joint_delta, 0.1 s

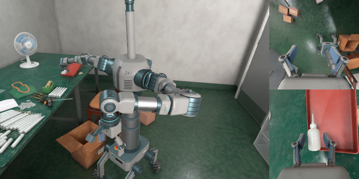R joints 120 111 -127 39 -132 52 105, -49 -999 58, -40 -63 -67, -56 75 -36, 58. L joints 117 54 -98 95 -77 98 -139, 515 309 249, 0 0 -100, 0 -100 0, 96. Torso joints 269. Base. Camera 849 668 777, -70 -53 -47, -62 78 4

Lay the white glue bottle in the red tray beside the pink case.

R551484437454517474490500 B500500500
